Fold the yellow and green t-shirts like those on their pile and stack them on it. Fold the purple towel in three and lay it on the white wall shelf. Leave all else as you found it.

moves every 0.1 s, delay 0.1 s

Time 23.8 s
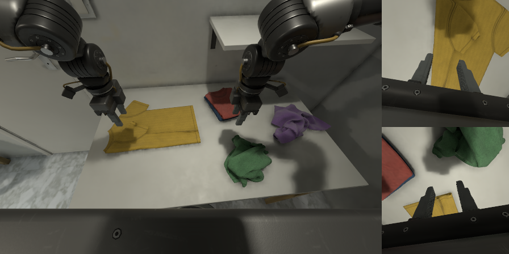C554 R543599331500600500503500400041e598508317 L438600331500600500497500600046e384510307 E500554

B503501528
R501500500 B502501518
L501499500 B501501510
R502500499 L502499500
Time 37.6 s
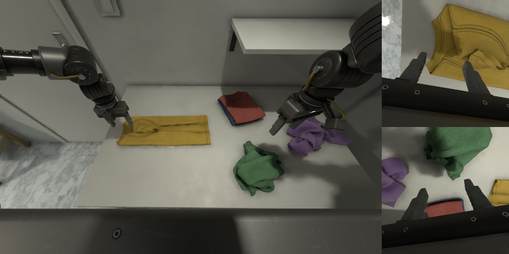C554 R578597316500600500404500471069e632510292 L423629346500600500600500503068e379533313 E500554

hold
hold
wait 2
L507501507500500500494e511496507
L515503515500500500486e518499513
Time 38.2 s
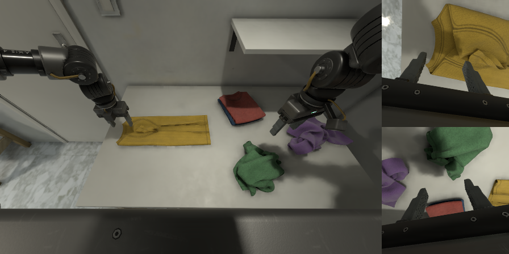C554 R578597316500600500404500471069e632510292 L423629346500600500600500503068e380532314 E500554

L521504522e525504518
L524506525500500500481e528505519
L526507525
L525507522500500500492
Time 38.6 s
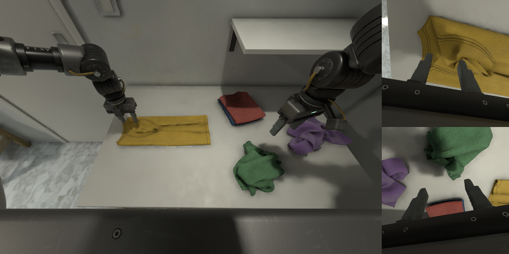C554 R578597316500600500404500471069e632510292 L432631355500600500600500503045e392534321 E500554

L523509515
L519511510501500500494
L515517504
L513521500
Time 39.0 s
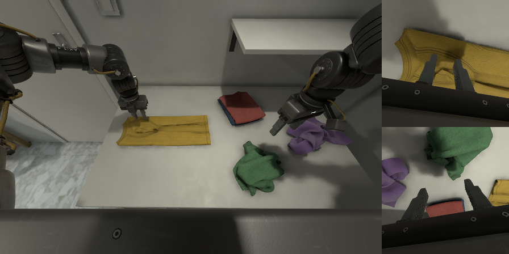C554 R578597316500600500404500471069e632511292 L441637361500600500600500503031e400538326 E500554

L510517496
L508508494500500500497
L505503487500500500508
L502501479
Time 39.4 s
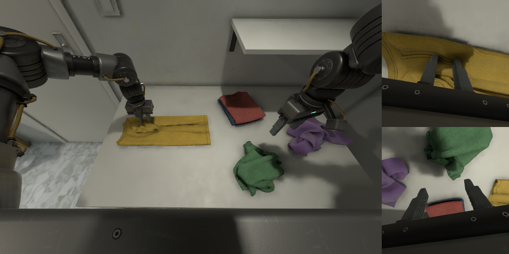C554 R578597316500600500404500471069e632511292 L445641359500600500600500503028e402542327 E500554

L499500473
L499499471
L500500472
L501500473
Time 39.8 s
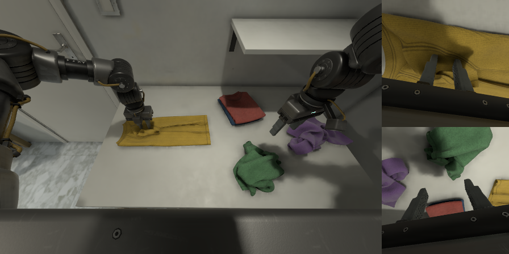C554 R578597316500600500404500471069e632511292 L445642349500600500600500503029e397541325 E500554

L501500474e495497497
L501500474
L501499476
L499498478500500500508
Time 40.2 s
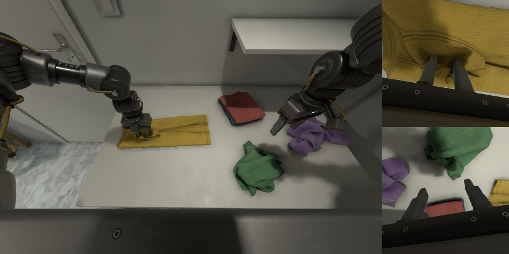C554 R578597316500600500404500471069e632510292 L445641337500600500600500503029e394541324 E500554

L493490483
L487482488500500500513
L481479496
L477482502499500500509
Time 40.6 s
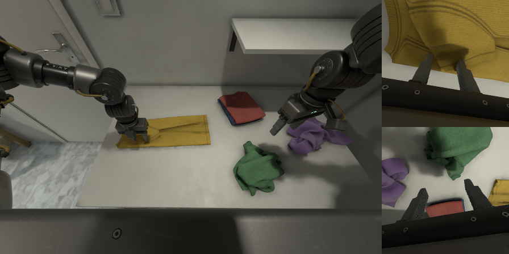C554 R578597316500600500404500471069e632510292 L441636332500600501600500503048e388537320 E500554

L474488511
L474494518500500500507
L475498524500500500500
L477499526500500500504
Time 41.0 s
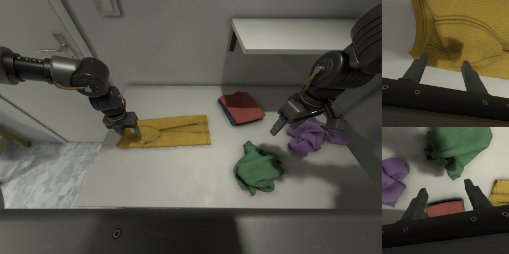C554 R578597316500600500404500471069e632510292 L430632338500600500600500503064e381535315 E500554

R500500500 L480499523e497497497
L485499518
L491499510
hold
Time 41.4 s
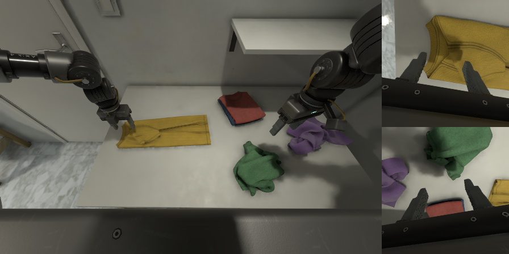C554 R578597316500600500404500471069e632511292 L424632346501600500600499503068e380534314 E500554

hold
hold
L501509496500500499500
L502518492500500497503
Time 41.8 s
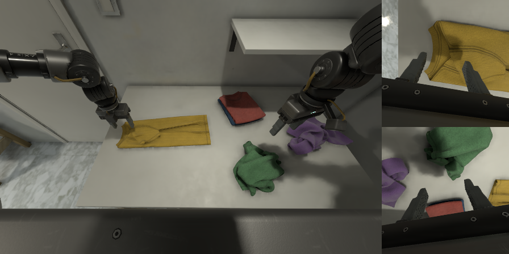C554 R578597316500600500404500471069e632511292 L424632346500600500600499503068e379535314 E500554

L502522491500500497500
L501520493500500498500
L501515496
L500510498500500499503
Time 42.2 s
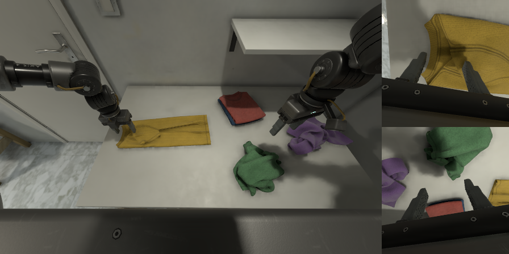C554 R578597316500600500404500471069e632511292 L424641343504600500600496503068e378541314 E500554

L500507500500500499503
L500506500
L500505500
L500504500
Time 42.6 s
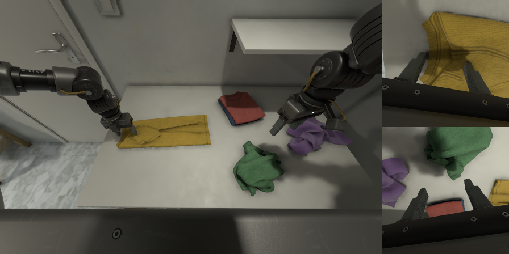C554 R578597316500600500404500471069e632511292 L424644343505600500600495503071e377543314 E500554

hold
hold
L500502500500500501500
hold
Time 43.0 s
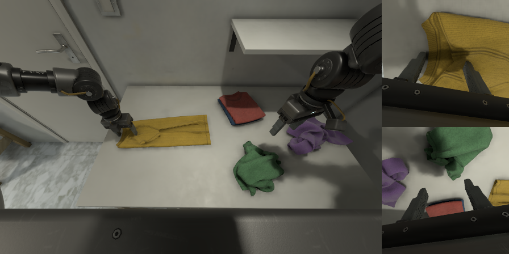C554 R578597316500600500404500471069e632511293 L424644343505600500600495503071e377543314 E500554

hold
L501502500500500501493
L502503500500500501486
L503503500
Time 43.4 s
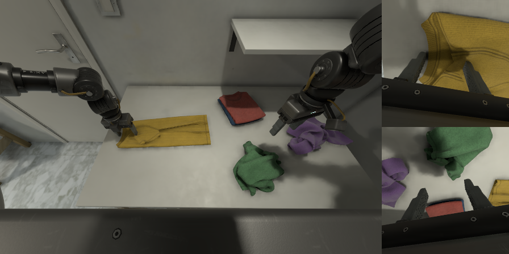C554 R578597316500600500404500471069e632511293 L425644343505600501600495503063e378543314 E500554

L502503499500500501490
L502503499499500501493
L502503499499500501490
L502503499
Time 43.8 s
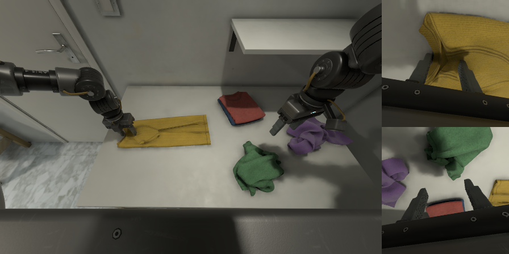C554 R578597316500600500404500471069e632511293 L426644343505600500600495503043e379543315 E500554

L502503499500500501494
L503504499
L502504499500500501494
L503504500
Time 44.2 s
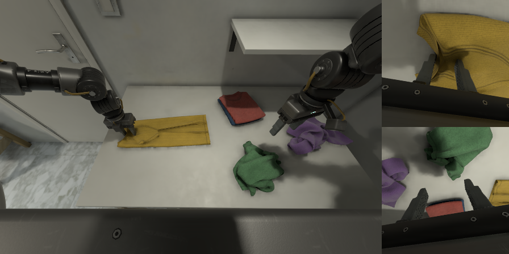C554 R578597316500600500404500471069e632511293 L428644343505600501600495503031e379543315 E500554

L502504500499500502493
L503504499
L502504499499500501494
L503504499
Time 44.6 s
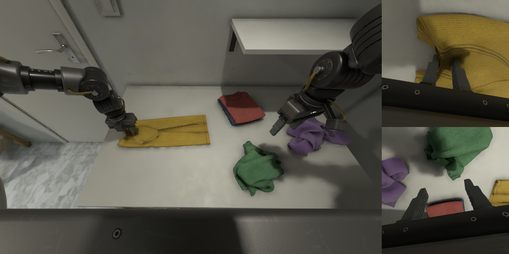C554 R578597316500600500404500471069e632511293 L429643343504600500600496503019e381543316 E500554

L502505499500500501493
L503505500
L503505500499500501495
L504505500
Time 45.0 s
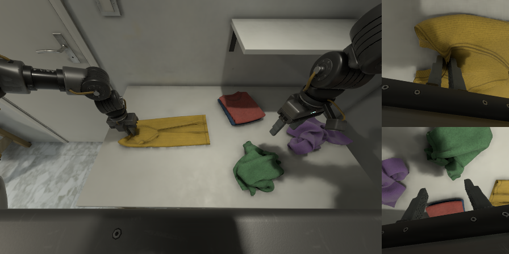C554 R578597316500600500404500471069e632511293 L430643343503600501600497503006e382543317 E500554

L503505499
L503505499
L503505499
L503505499
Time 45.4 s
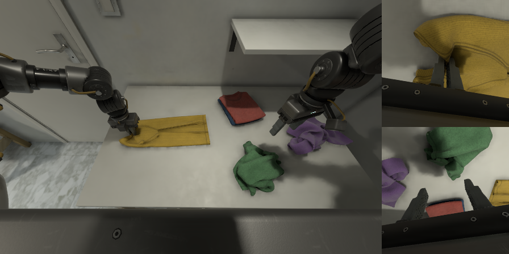C554 R578597316500600500404500471069e632511293 L431643343503600500600497503006e383543318 E500554

hold
hold
L501505500500500500500
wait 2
L503498500499500501500
L506489500e509489504
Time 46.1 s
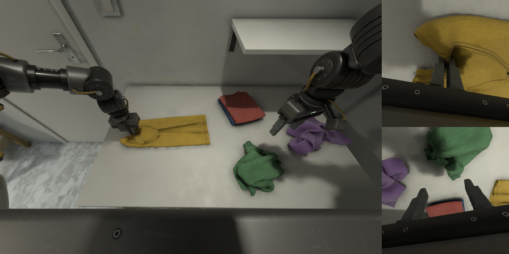C554 R578597316500600500404500471069e632511293 L431643343503600500600497503006e384543318 E500554

L508481500500500502500
L510475500500500502495
L512473501500500502500
L513473501500500503500
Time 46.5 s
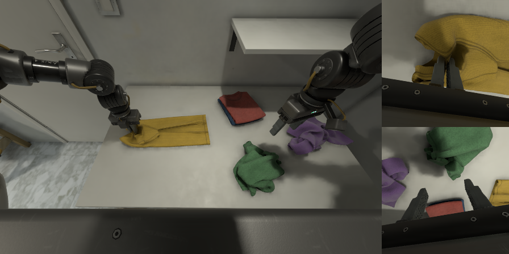C554 R578597316500600500404500471069e632510292 L435635343500600500600500503006e388535319 E500554

L516473502500500503500
L519474502499500503500
L521475502
L523477502500500502500
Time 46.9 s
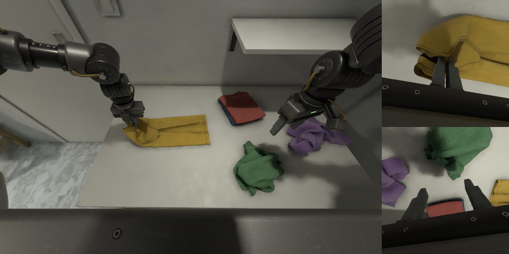C554 R578597316500600500404500471069e632510292 L443623344496600500600504503004e395528322 E500554

L525478502500500503500
L526480502500500503500e532482507
L528483503500500503500e534475504
L528486503e536477503
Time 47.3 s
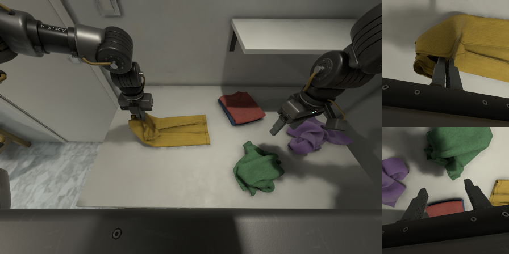C554 R578597316500600500404500471069e632510292 L452615345493600500600507504004e408520324 E500554

L529487503500500502500
L530488503500500502500
L531492502500500503500
L532495503500500503500
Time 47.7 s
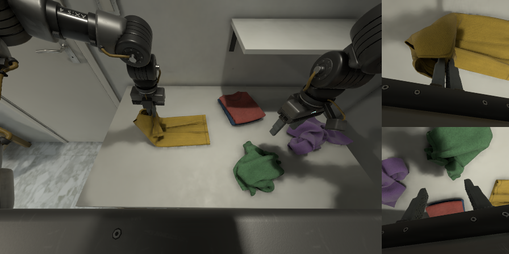C554 R578597316500600500404500471069e632510292 L464610346490599500599510504004e422515326 E500554

L532499503500500503500
L532501503500500503500e540497501
L532503502e543494498
L532504503500501502500
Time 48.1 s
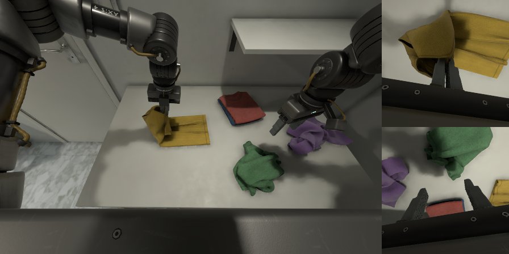C554 R578597316500600500404500471069e632510292 L478610347485599499599515503004e438514326 E500554

L531508503500500503500
L529512503500500503500
L528515503501500503500
L527517502
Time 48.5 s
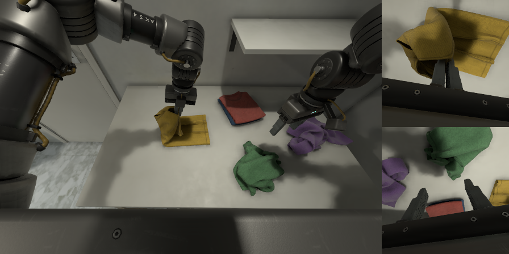C554 R578597316500600500404500471069e632510292 L490614348482598499598518503004e454518326 E500554

L525520502500500502500
L523523502500500503500
L520525502500500503500
L518525502501500503500
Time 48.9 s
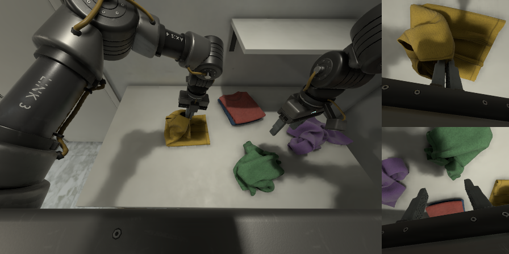C554 R578597316500600500404500471069e632510292 L501623349478598499597522503004e468527325 E500554

L514526501
L511527501500501502500
L508524501500501502500
L507519500500500502500
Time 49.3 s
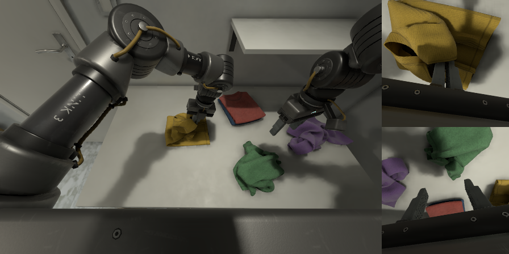C554 R578597316500600500404500471069e632510292 L506633350475597499597525503004e477537323 E500554

L504510500
L501503500
hold
hold
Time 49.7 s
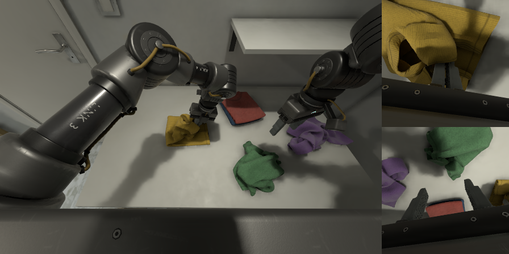C554 R578597316500600500404500471069e632510292 L507637350474596499596526503004e479539322 E500554

hold
hold
hold
L497492499
L494483499500500499500
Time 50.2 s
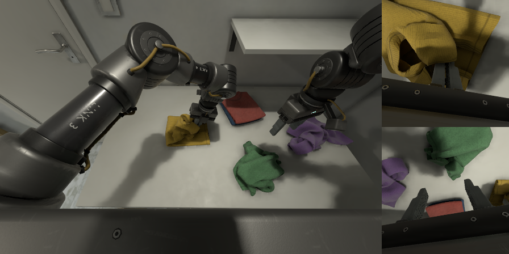C554 R578597316500600500404500471069e632510292 L507635349474597499597526503004e478539323 E500554

L491475500500500498500
L488473499500500498500
L486471499500500498500
L484472498500500498500
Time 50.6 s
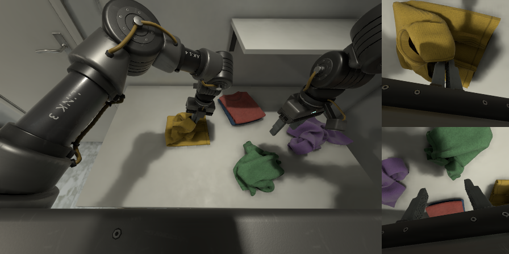C554 R578597316500600500404500471069e632510292 L503626349477597500597523503004e470529325 E500554

L480473498499500497500
L476474498499500497500
L473476498500500497500
L471478497500500498500
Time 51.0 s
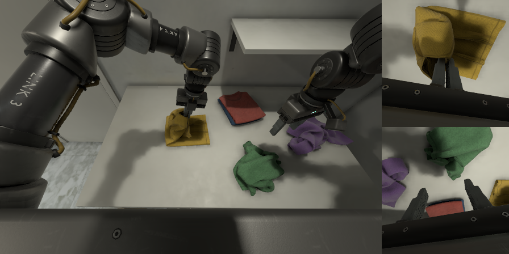C554 R578597316500600500404500471069e632510292 L494615348481598500598519503004e456520326 E500554

L470482496500500498500
R499500501 L469485497500500498500
R492503505500502500500 L467490497499499497500
R483507511500503500496 L465493497499499497500
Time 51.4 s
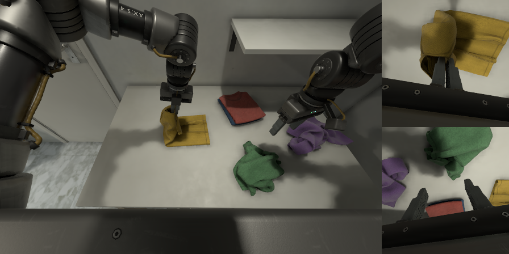C554 R577597317500600500404500472069e631510294 L481609347485599500599515503004e439514327 E500554

R474510516500504500500 L465496497500500498500
R468512520500504500494e467500530 L466498497500500498500
R468513520500504500500e467500529 L470500497500500498500
R471512518500504500500 L473502497500500498500
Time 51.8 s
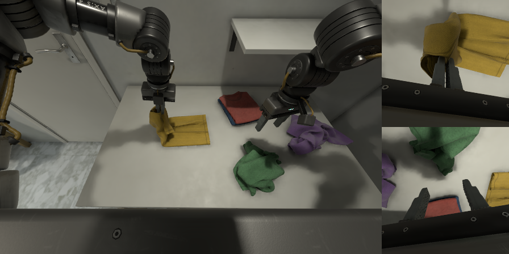C554 R565602324500600500403500477063e619511305 L467608346489599500599511503004e423513325 E500554

R473511517500504500500 L477504497
R473511517501504500496 L478506498500500499500e477501495
R472511517501503500500 L479507498500500498500
R472511517501503501500 L479507498
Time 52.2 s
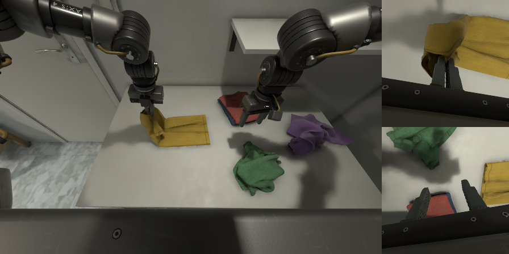C554 R554607331501600500402500482059e607513314 L458610345491600500600509503004e413514323 E500554

R472511517500504501500 L479508498500500498500
R472512518500504500495e477524521 L480510498
R473512517500504500500e480532521 L481512498500500498500
R472512517500504500500e478531519 L480514498500500498500
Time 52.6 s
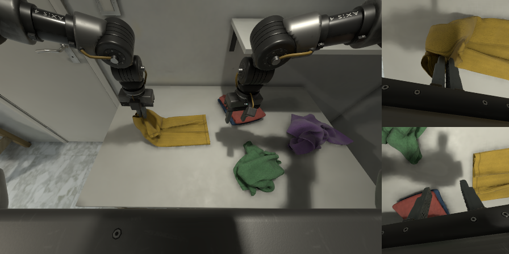C554 R542612339500600499401500488054e597522323 L450614345493600500600507503004e405517322 E500554

R473511518501504500500e474522515 L480516498500500498500
R471511518501504500496 L479518498500500498500
R471510518501504500500 L478523498500500498500
R471511518500504500500 L477526498500500497500
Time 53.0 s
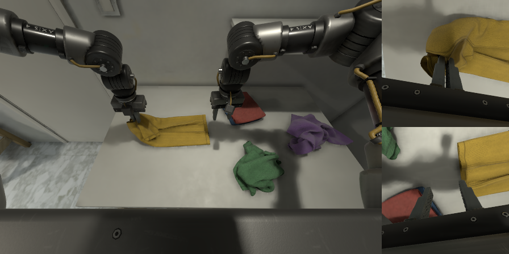C554 R529617347500600500400500494050e586529328 L440623344497600500600504503004e396523320 E500554

R476512515500503500500 L480528498501500497500
R481514510501502500496e478504504 L483528498501500497500
R487518505e484506503 L487529498500500498500
R491521502e490510503 L489529498500500498500
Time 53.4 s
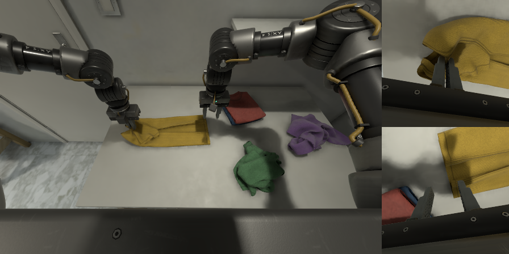C554 R523622351501600500400501497046e576532331 L434634343500600500600500503004e388532319 E500554

R493521501 L492525499500500498500
R495517501 L493520500500500498500
R497510500 L496511500
L499504499
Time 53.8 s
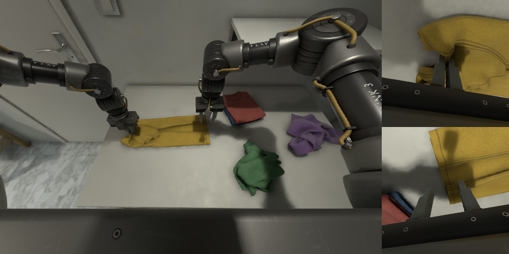C554 R520629351501600500400501497046e573537331 L431642343502600500600498503004e385538318 E500554

hold
hold
hold
hold
R499510500500497500494
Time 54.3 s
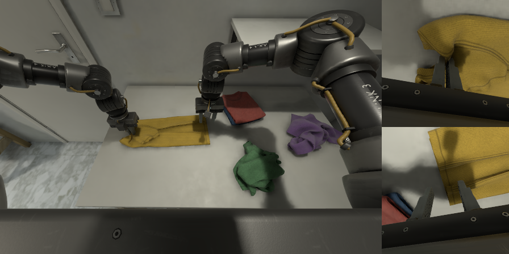C554 R520629351500600500400500497046e573537332 L431642343502600500600498503004e385538318 E500554

R499521500500495500490 L500500500
R499529499500494500500
R500528500500494500500
R500521500
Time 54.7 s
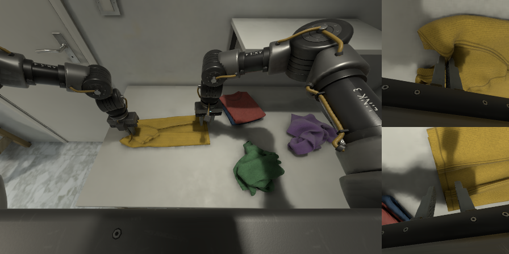C554 R520638351500600500400500490036e571544333 L431642343502600500600498503004e385538318 E500554

R499512500
R499508499
R500506499
R501505500
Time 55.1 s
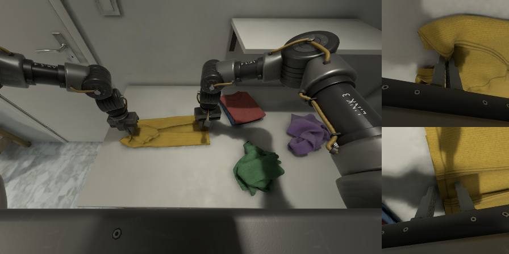C554 R520643351500600500401500488036e571547333 L431642343502600500600498503004e385538318 E500554

R501504500
hold
hold
R499502500500500500495
